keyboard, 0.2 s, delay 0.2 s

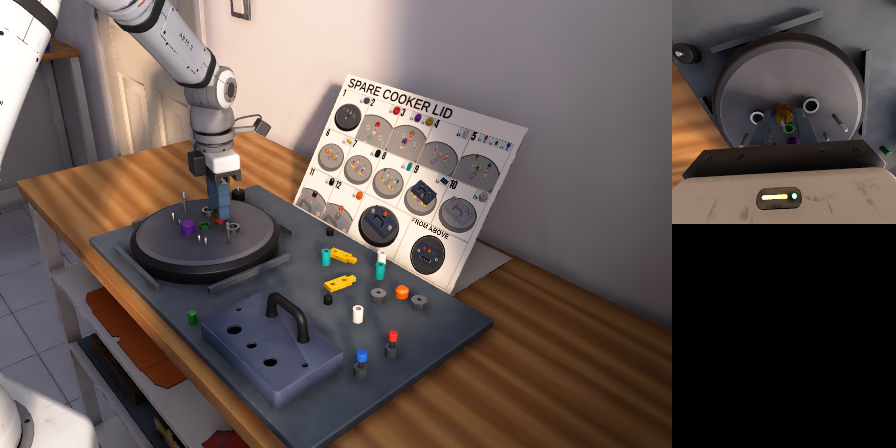R -199 479 913, -1 100 0, 53 1 -85, 31. Base. Camera 557, 1 48 87, 100 -3 0

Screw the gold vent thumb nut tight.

> f1 q24
